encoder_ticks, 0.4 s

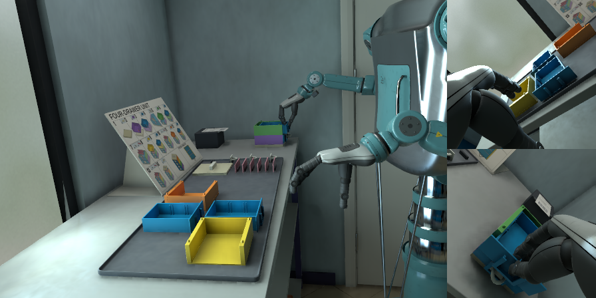R joints -29 42 49 107 60 -59 -10, 332 -589 891, 10 -4 -99, 97 -20 11, 0, tips 16 42 124, 22 54 125, 5 53 126. L joints -22 20 -5 141 -7 -51 24, 388 243 883, 42 0 -91, -91 0 -42, 96, tips 15 12 123, 21 -106 124, 4 -106 125. Torso joints 315. Base. Camera 550 993 1184, 5 -97 -23, -100 -2 -9
1720,2527,2602,3269,2731,1378,1936,0,16,42,124,22,54,125,5,53,126,1801,2275,1992,3653,1971,1469,2322,96,15,12,123,21,-106,124,4,-106,125,315,0,0,2048

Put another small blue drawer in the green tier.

1748,2548,2578,3240,2730,1387,1939,0,20,81,102,18,28,111,5,35,115,1801,2275,1992,3653,1971,1469,2322,96,15,12,123,21,-106,124,4,-106,125,315,0,0,2048
